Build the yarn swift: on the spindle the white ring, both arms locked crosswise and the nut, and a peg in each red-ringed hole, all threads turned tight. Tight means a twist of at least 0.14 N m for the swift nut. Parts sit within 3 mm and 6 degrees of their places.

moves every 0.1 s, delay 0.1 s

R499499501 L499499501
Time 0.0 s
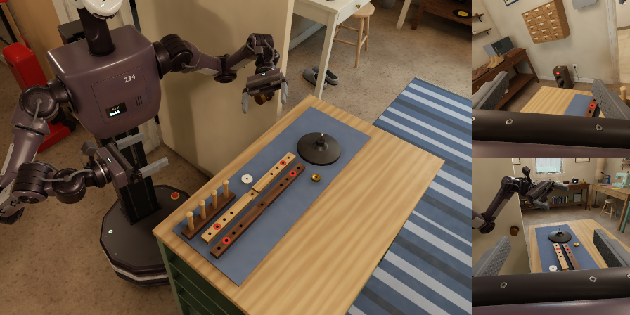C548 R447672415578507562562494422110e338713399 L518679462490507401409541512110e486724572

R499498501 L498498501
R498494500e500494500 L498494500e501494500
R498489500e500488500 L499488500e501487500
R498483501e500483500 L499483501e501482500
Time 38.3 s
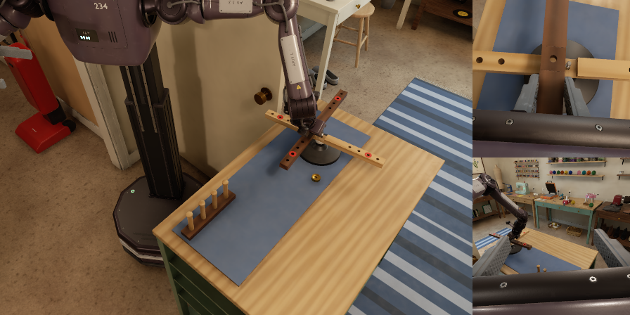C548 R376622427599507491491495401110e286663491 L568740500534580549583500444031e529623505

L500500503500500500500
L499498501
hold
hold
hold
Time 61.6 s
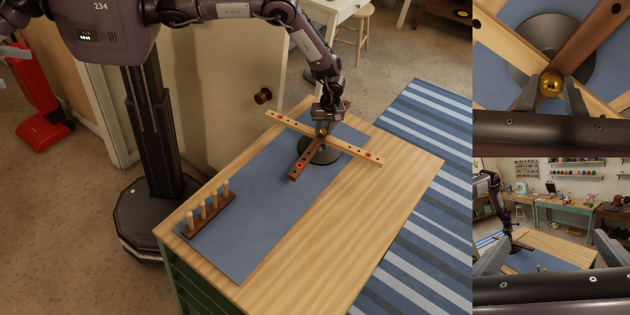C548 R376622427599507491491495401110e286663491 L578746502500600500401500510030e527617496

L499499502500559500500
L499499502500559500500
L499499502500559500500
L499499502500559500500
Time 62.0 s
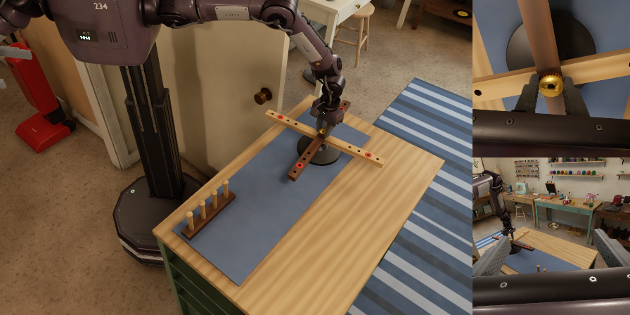C548 R376622427599507491491495401110e286663491 L578746502500600500446500584030e526618494

L499499501500559500500
L499499501500556500510
L499499501500538500500
L499499501500518500500
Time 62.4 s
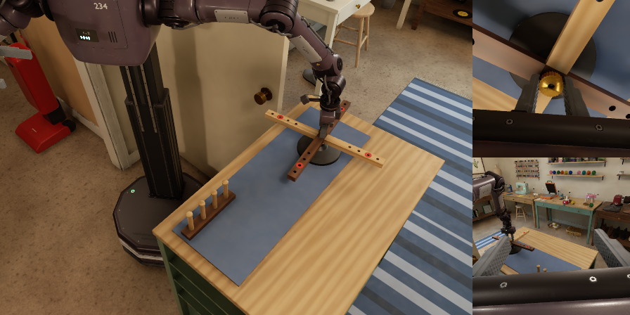C548 R376622427599507491491494401110e286663491 L578746502500600500526500597030e526620491

hold
L499499501500501500500
hold
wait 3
L500499501500475499500
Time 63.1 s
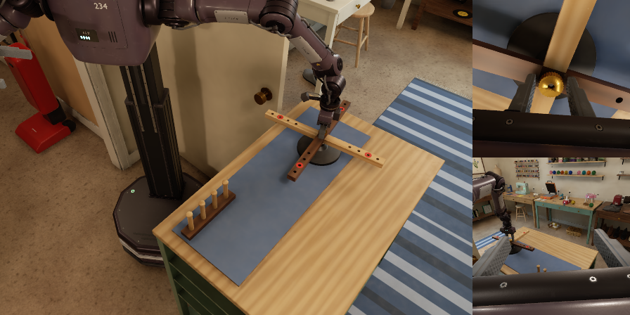C548 R376622427599507491491495401110e286663491 L578746502500600500534500594040e526620491

L500499501500450499500
L499499501500442500500
L499499502500441500500
L499499501499440500500
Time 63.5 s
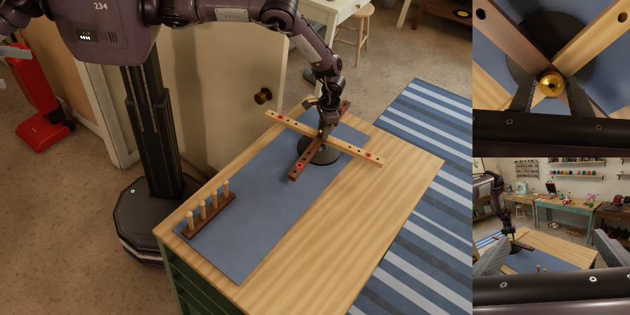C548 R376622427599507491491494401110e286663491 L578746502500600501477500597040e526619493

L499499501499440500500
L499499502500441500500
L499499501500441500500
L499499501500441500500
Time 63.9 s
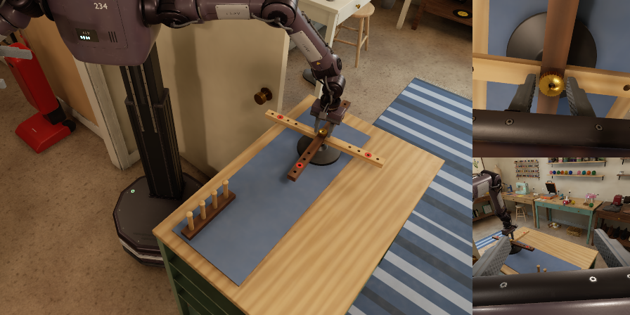C548 R376622427599507491491494401110e286663491 L579746502500600500405500531040e527617496

L499499501500441500500
L499499501500441500500
L499499502500441499500
L499499502500441499500
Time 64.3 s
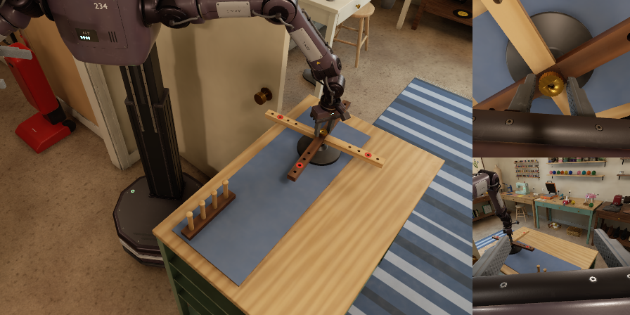C548 R376622427599507491491495401110e286663491 L578746502499600500411499455040e527617498

L500498501500441500500
L500498501500441500500
L499499501500441500500
L499499501500441500500
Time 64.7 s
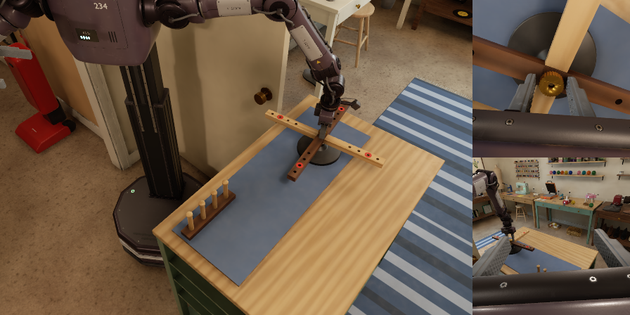C548 R376622427599507491491494401110e286663491 L578746502500600500480500402040e527616501

L499499501500441500500
L499499501500440499500
L499499501500440499500
L500499501500441500500
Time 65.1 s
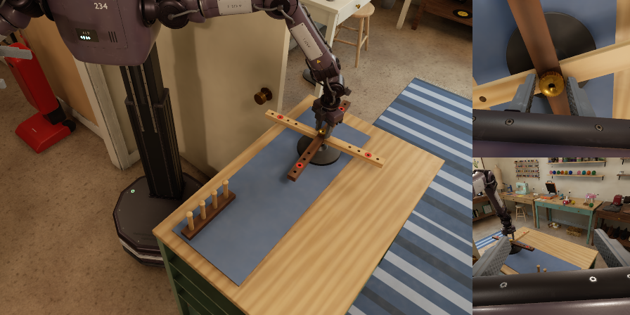C548 R376622427599507491491494401110e286663491 L578746502500600500572500431040e528615504

L499499501500441500500
L499499501500441500500
L499499501500441500500
L499499502500441500500
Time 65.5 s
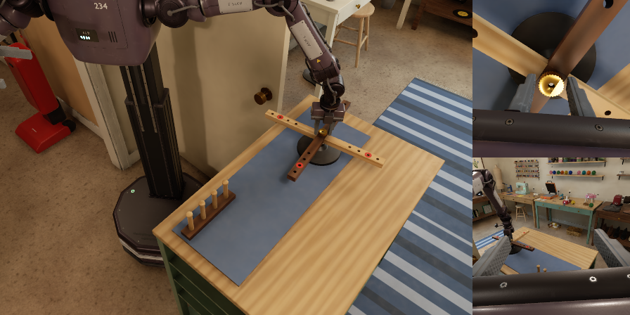C548 R376622427599507491491495401110e286663491 L578746502500600500600500502040e528615506

L499499502500441500500
L499499501499440500500
L500499501500444499460
L500499501500463500500
